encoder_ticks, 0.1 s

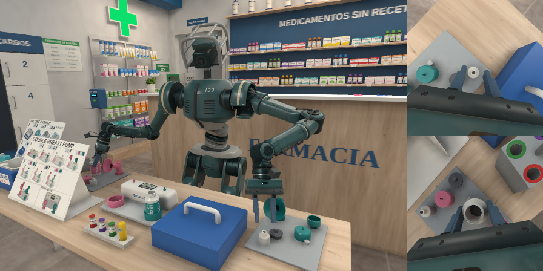R joints -17 39 29 110 -146 84 24, 361 -537 76, 37 -24 -90, -54 -84 -1, 51. L joints 44 73 -61 101 -130 63 62, 487 449 93, 41 21 -89, 45 -89 0, 38. Torso joints 440. Base. Camera 1165 629 522, -84 -49 -23, -50 87 -2
1857,2493,2383,3304,388,3000,2318,51,2552,2877,1359,3201,573,2769,2753,38,440,0,0,2048

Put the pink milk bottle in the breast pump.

1863,2507,2391,3318,403,3023,2321,41,2552,2877,1359,3202,573,2770,2753,38,440,0,0,2048
